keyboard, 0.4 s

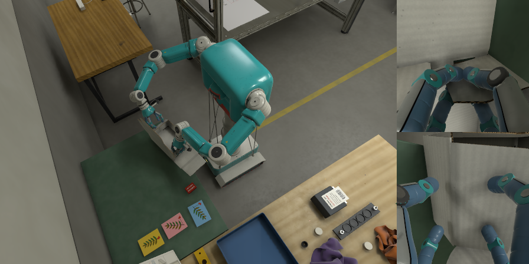R -390 1292 857, 41 82 -41, -10 -40 -91, 69, tips 0 -42 123, 42 0 123, 0 41 123, -42 0 123. L -256 1356 674, -27 93 -24, 1 -24 -97, 5, tips 0 9 123, 8 0 123, 0 -9 123, -8 0 122. Base. Camera 1396, -8 86 51, 100 9 0

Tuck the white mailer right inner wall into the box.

R> d2 f4 s3 z2 L> x5 thumb 0 0 1 index 2 0 2 middle 0 -2 1 ring -1 0 1
